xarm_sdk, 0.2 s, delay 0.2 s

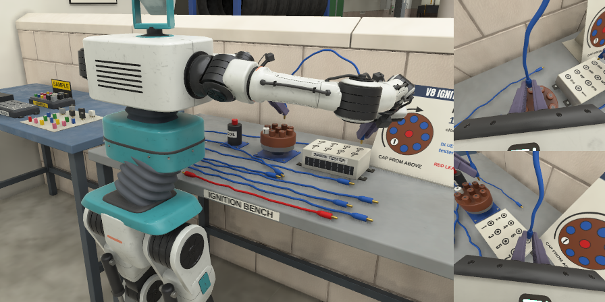R 530 -447 126, 54 45 -71, 64 -77 0, 15. L 539 -150 160, 67 -25 -70, -35 -94 0, 15. Base. Camera -728 -795 521, 77 54 -34, 57 -82 -1
right.set_servo_cartesian([529.9, -447.1, 125.7, 179.8, -45.0, 39.9])
right.set_gripper_position(97)
left.set_servo_cartesian([539.3, -149.8, 159.7, -179.9, -45.2, -20.4])
left.set_gripper_position(97)
base.move(0.0, 0.0, 0.0)

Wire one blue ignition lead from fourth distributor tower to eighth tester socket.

right.set_servo_cartesian([529.2, -446.7, 100.7, 180.9, -46.0, 39.1])
right.set_gripper_position(1)
left.set_servo_cartesian([538.1, -149.5, 130.5, -179.6, -46.3, -20.6])
left.set_gripper_position(0)
base.move(-0.1, 0.0, 0.0)
